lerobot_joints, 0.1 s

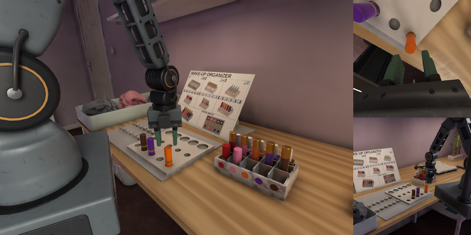R joints -24 22 136 0 22 -43, 345 127 113, 1 0 -100, 93 -38 1, 38. Torso joints 517. Base. Camera 196 -352 358, 34 88 -33, 93 -38 -5
{"j1.pos": -24.1, "j2.pos": 21.8, "j3.pos": 135.7, "j4.pos": -0.5, "j5.pos": 22.3, "j6.pos": -43.4, "grip.pos": 40, "t1.pos": 516.6, "forward.pos": 0.0, "left.pos": 0.0, "turn_left.pos": 0.0}

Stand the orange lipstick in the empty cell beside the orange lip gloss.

{"j1.pos": -24.2, "j2.pos": 23.1, "j3.pos": 135.6, "j4.pos": -0.1, "j5.pos": 21.0, "j6.pos": -43.6, "grip.pos": 40, "t1.pos": 516.7, "forward.pos": 0.0, "left.pos": 0.0, "turn_left.pos": 0.0}
